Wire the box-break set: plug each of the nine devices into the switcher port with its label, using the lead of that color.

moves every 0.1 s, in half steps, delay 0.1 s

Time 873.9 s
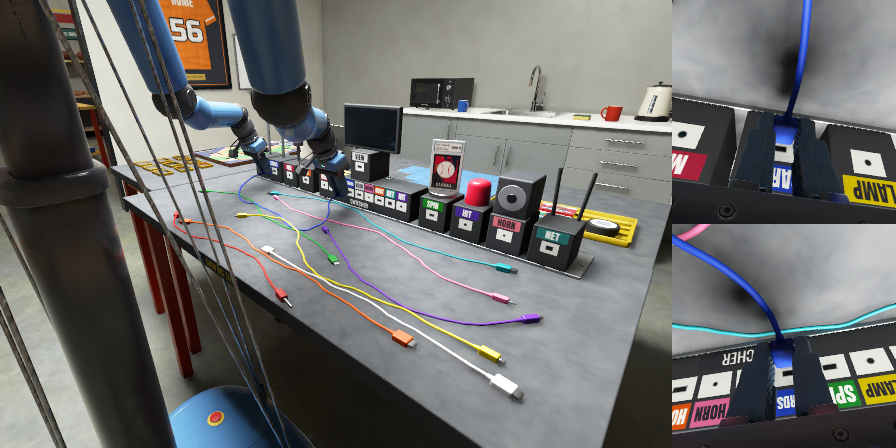C523 R504581500530591529429501571019e477508407 L436581569531590531429500571019e402511475

hold
hold
hold
hold
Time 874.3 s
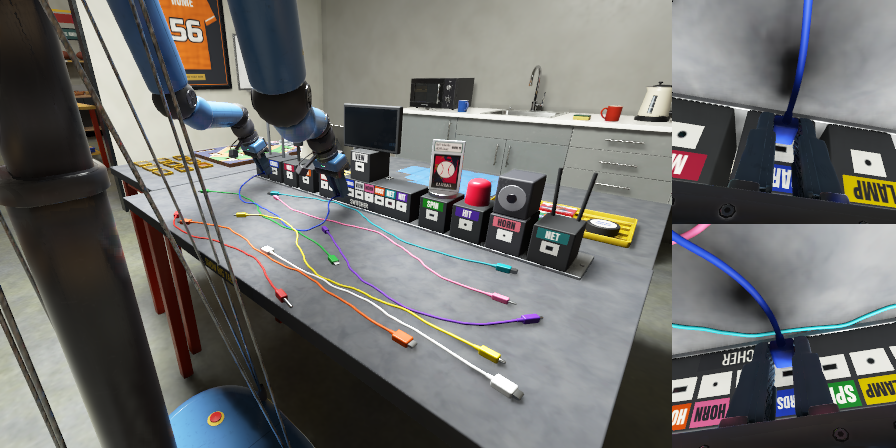C523 R504581500530591529429501571019e477508407 L436581569531590531429500571019e402511475

hold
R505500507502500502500 L505500505500498498500
R512500514 L510500511
R516498516 L514500514
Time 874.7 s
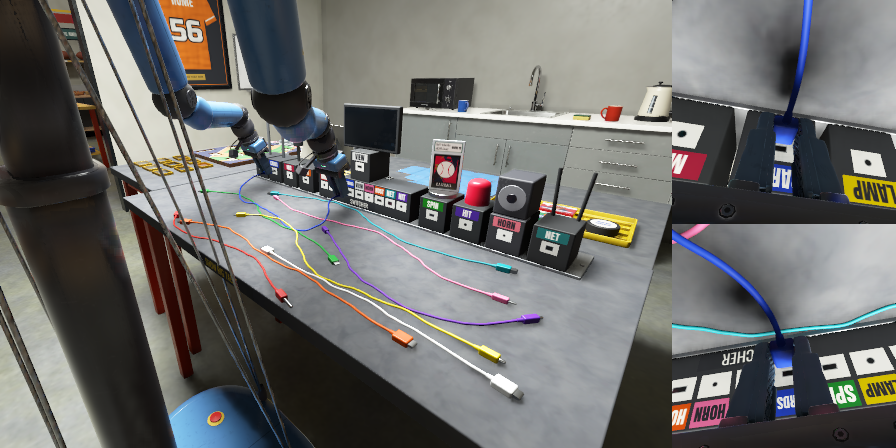C523 R504581501530591530429500571019e477507407 L436581570531590531429500570019e402511475

R515498516 L515498516
R515498516 L515500516
R519498521 L519500521
R524498525 L522500525
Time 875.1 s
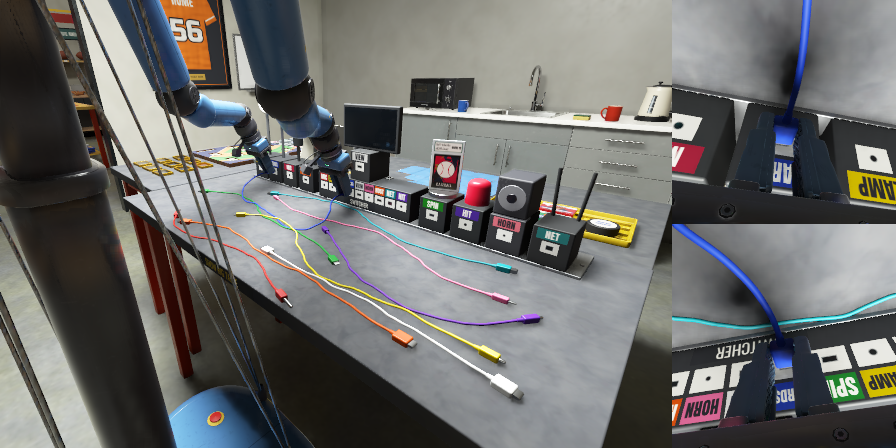C523 R506581503529591529429500571019e479505411 L438581572531590530429501570019e404509479

R524500527 L524500527504500497500
R520498523 L520500523
L517500522
R513500516 L512500514
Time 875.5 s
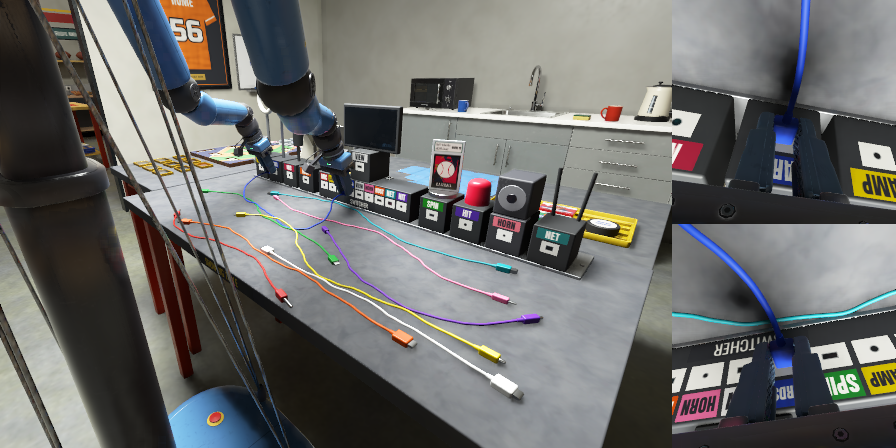C523 R507581504528592528429500570019e480504414 L439581572530591529429501570019e405508481

R505498509 L505500507
R503498504504500497500 L503500504
R500498502 L500500500
R500498502
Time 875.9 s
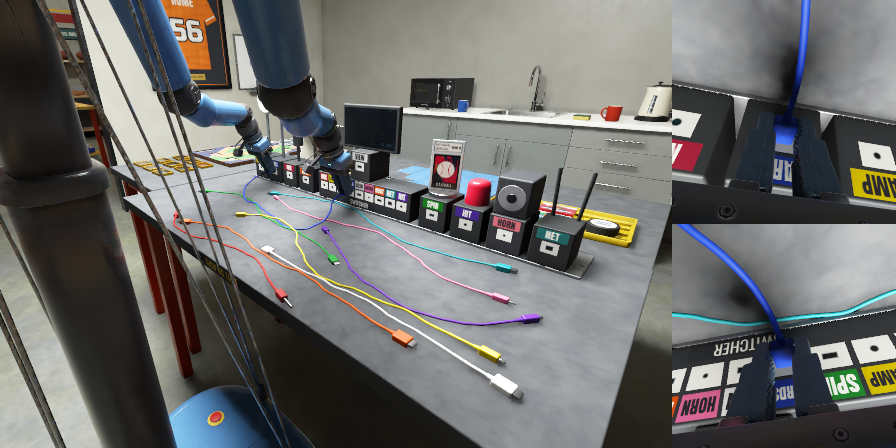C523 R507581504528591529429500570019e479505411 L439581572531590530429501570019e404509479

hold
R502498502
hold
R502498502502500500511 L502498502500500500511
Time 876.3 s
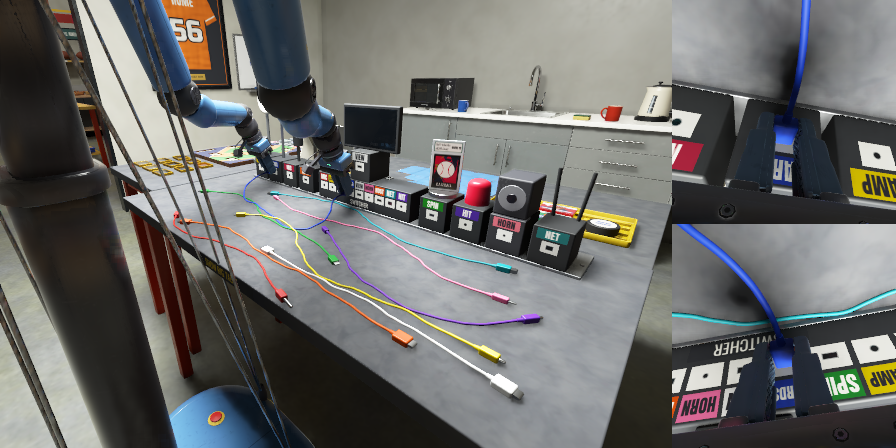C523 R507581504529591529429500571019e479505411 L439581572531590531429501570019e404510478

hold
R500498500
L500500500
hold
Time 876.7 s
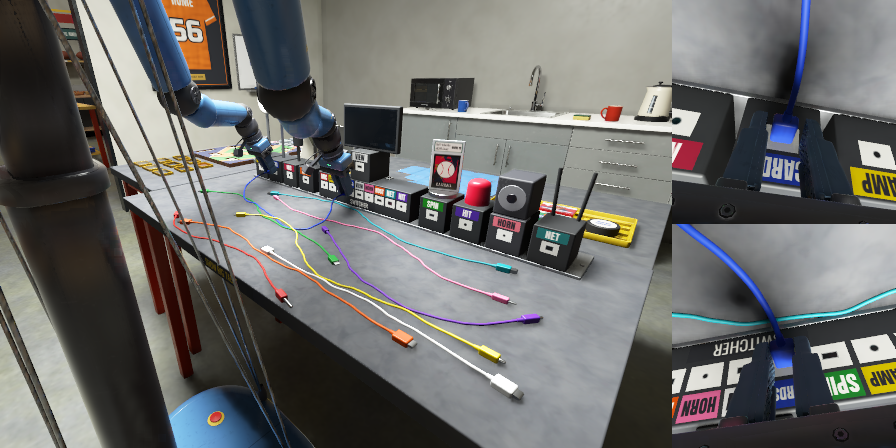C523 R507581504529591530429499571025e479505410 L439581573531590531429501570030e404509479

hold
L500496498
R497492496 L497486496
R495480493 L493474491
